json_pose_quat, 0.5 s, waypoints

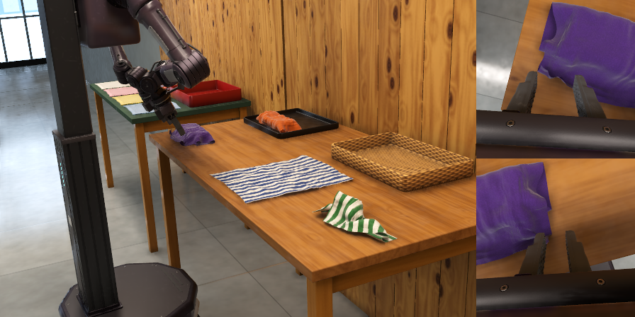R 261 -39 66, 42 -10 -90, -27 -96 -2, 24. L 282 161 65, 47 5 -88, 10 -100 0, 44. Base. Camera -461 -1933 588, 43 85 -30, 88 -46 -6
{"right": {"position": [0.261, -0.039, 0.066], "rotation": [0.022, 0.966, -0.136, 0.219], "gripper": 0.024}, "left": {"position": [0.282, 0.161, 0.065], "rotation": [0.012, -0.968, -0.047, -0.245], "gripper": 0.044}, "base": [0.000, 0.000, 0.000]}

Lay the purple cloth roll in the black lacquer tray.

{"right": {"position": [0.273, -0.069, 0.086], "rotation": [0.036, 0.954, -0.258, 0.145]}, "left": {"position": [0.289, 0.148, 0.079], "rotation": [0.035, -0.966, -0.178, -0.182], "gripper": 0.055}}
